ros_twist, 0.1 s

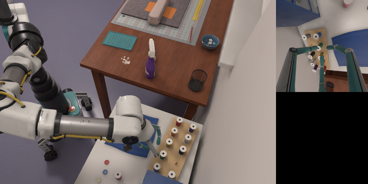R 402 -707 116, 27 -22 -94, 4 98 -21, 37, tips 0 -25 199, 22 13 199, -22 13 200. Base. Camera 220 -937 971, 23 50 -84, 91 -41 1

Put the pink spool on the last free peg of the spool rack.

twist: {linear: {x: -0.110, y: -0.015, z: -0.001}, angular: {x: 0.13, y: -0.08, z: -0.69}}
gripper: {position: 0.037}
thumb: {thumb_x: 0.000, thumb_y: 0.000, thumb_z: 0.000}
index: {index_x: 0.000, index_y: 0.000, index_z: 0.000}
middle: {middle_x: 0.000, middle_y: 0.000, middle_z: 0.000}
cmd_vel: {linear: {x: 0.000, y: 0.000}, angular: {z: 0.00}}
